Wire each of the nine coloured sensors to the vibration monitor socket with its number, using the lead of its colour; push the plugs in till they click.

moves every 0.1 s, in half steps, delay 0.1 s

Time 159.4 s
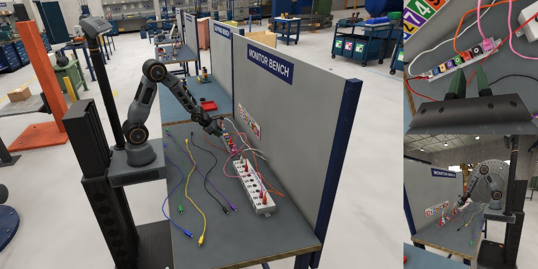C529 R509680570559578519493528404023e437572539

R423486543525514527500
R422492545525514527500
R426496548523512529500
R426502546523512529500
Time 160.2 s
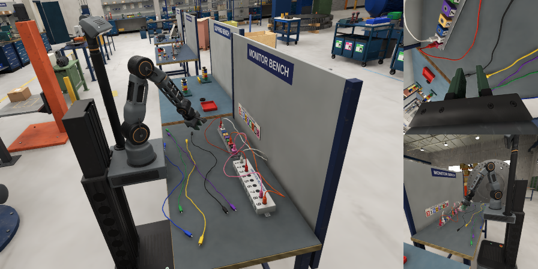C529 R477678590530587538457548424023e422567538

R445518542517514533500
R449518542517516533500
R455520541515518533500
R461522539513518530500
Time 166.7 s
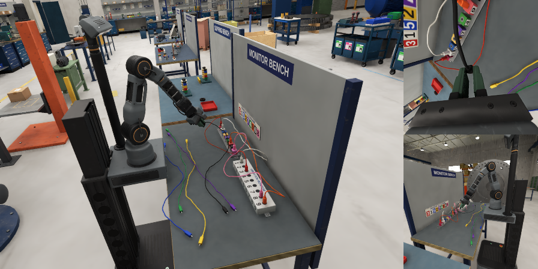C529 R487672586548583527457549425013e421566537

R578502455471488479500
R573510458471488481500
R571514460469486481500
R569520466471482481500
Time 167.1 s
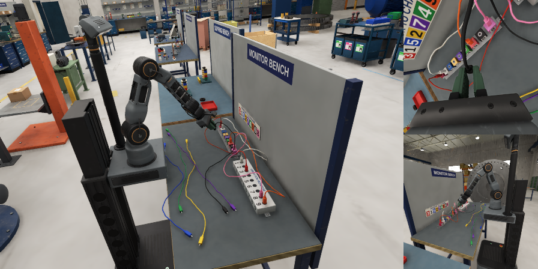C529 R504674576559580514471536411013e428568539

R565526472473480483500
R559532478472478485500
R555536484474476487500
R548542490476474489500
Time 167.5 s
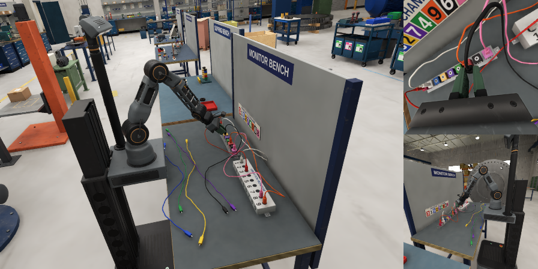C529 R518680570567574507490518402013e438574541

R540546495478472491500
R530550503480470491500
R520546507484474493500
R512530504492484498500
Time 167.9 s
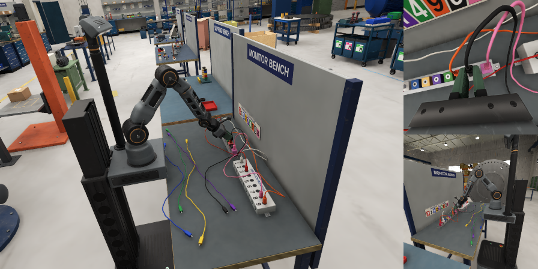C529 R526690569570571510512502401013e449582544

R504510502498494500500
hold
hold
hold
hold
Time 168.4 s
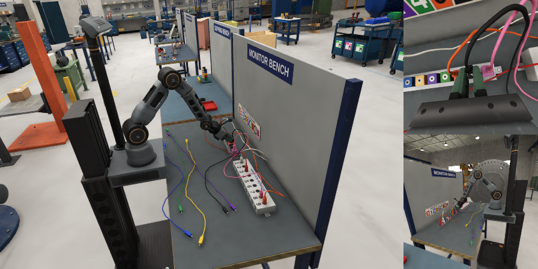C529 R527692570570571512517500401013e452584545

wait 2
R496514498500500498500
R492528498
R494526500
R498518500
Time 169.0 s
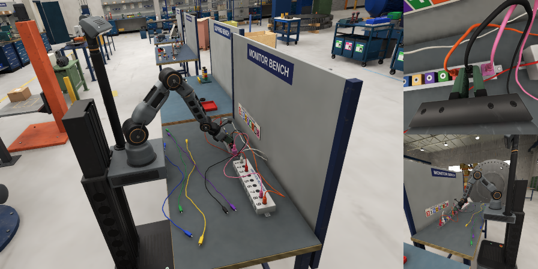C529 R526694569570570512517500401013e453586546

R500516498
R500518498
R498524500500500504500
R498532500
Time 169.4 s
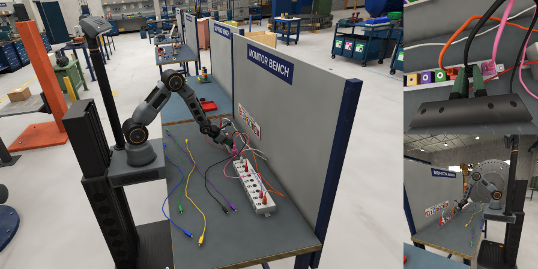C529 R526698569571569512517500401013e455588547

R498536500498500508500
R498542500498500512500
R498538498
hold
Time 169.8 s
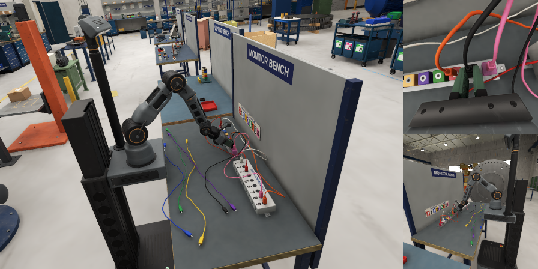C529 R526700569572569512517500401013e457590548

hold
R500516500498498508500
R502500500498500504500
R502496500500500502500
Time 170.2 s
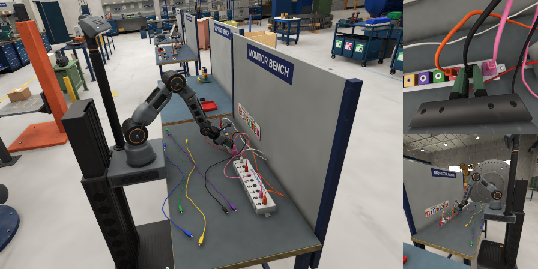C529 R526700569572569512517500401013e456590547

hold
hold
R502498500500500498511
R502502500
hold
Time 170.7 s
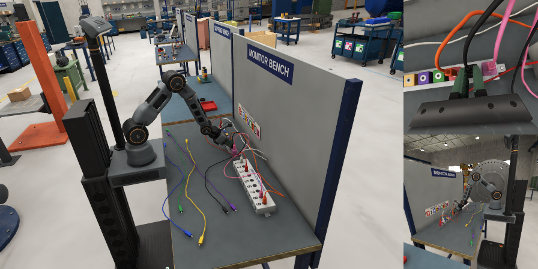C529 R526700569570570512517500401013e456589547

R502502502500500500500
R500502500
hold
hold
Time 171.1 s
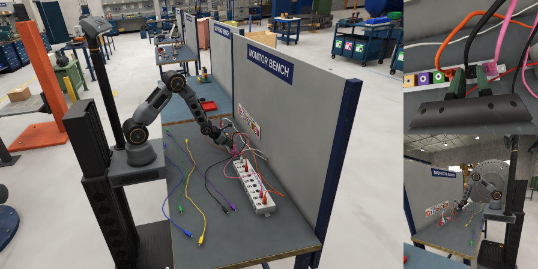C529 R527700570571570512517500401024e456589547

hold
R492492500
R484482497498498500500
R484462493490488500500
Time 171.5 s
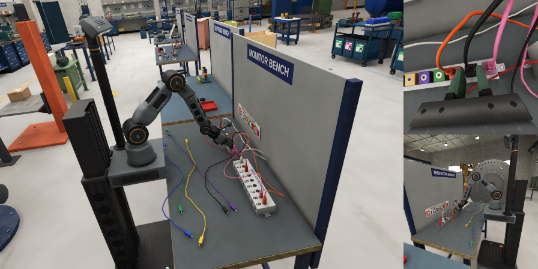C529 R525699569571570512517500402024e456589547

R486446490484478501500
R487440480480472503500
R485440467476470503500
R486442453474470503500
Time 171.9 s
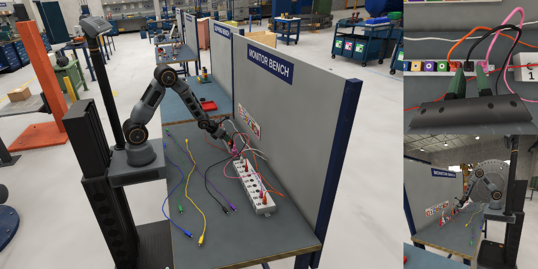C529 R522687566567572515534488407024e448580542

R484448441474472503500
R482456427474474505500
R481460415472476505500
R481466405470478507500
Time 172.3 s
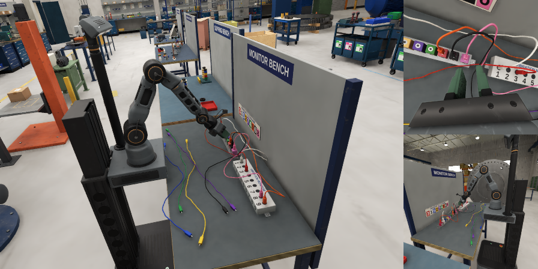C529 R518676552562577514553471420024e438572532

R479474397470480509500
R480484391468482509500
R482490389468484511500
R484496389467486515500
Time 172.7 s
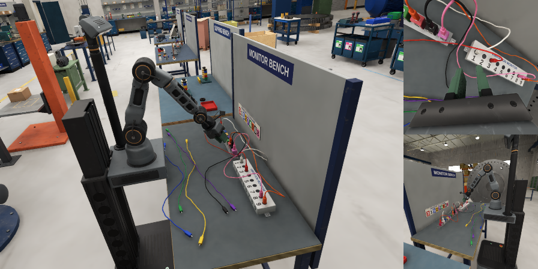C529 R513671530555583504567459438024e429567524

R484502389465488515500
R484506393467488517500
R485508399467488517500
R487512408469488519500
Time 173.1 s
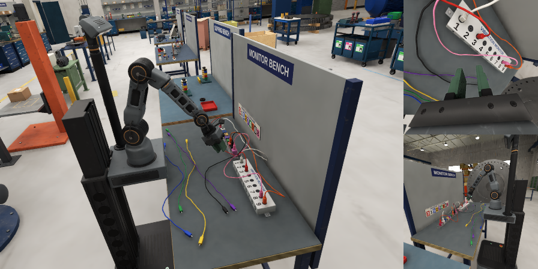C529 R509671506545588488578455457024e427566520

R487516414469490519500
R489520418469488519500
R488522426469488521500
R490524430469486521500
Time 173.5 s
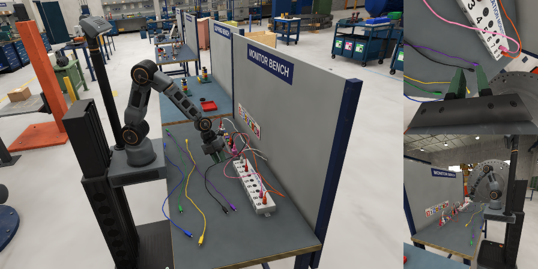C529 R506675488534590472588459475024e431568516

R492526436471486519500
R492530440471484519500
R494532444471482519500
R496534450473482519500
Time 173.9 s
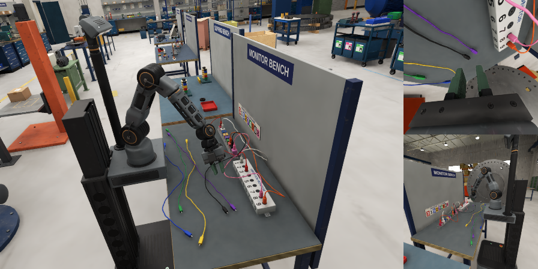C529 R504679475526587457594468492024e438572512

R496534454473480519500
R495536458473478517500
R497538464475476515500
R499542468477474515500
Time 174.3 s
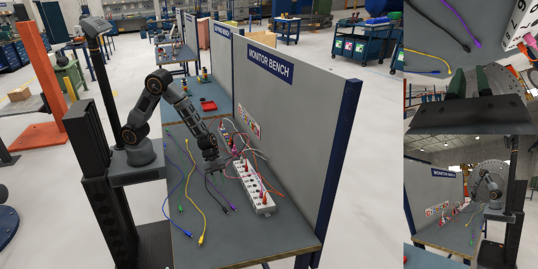C529 R503688463522579443598484515024e446577508

R499544472478472513500
R501546480482470511500
R500544488486470510500
R502528494492482506500
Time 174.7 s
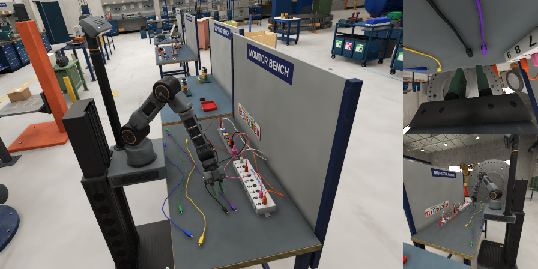C529 R503698458527572437593498537024e454584503

R502510498496494502500
hold
hold
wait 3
R509516480
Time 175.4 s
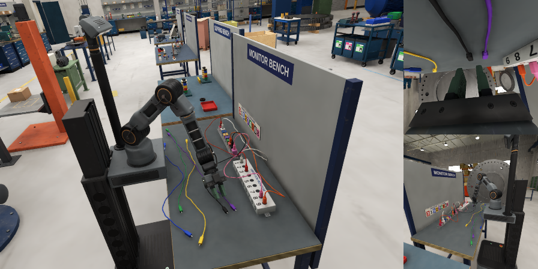C529 R503700457530571436591500542024e456587502

R517532463
R515538462
R511532476
R504524490
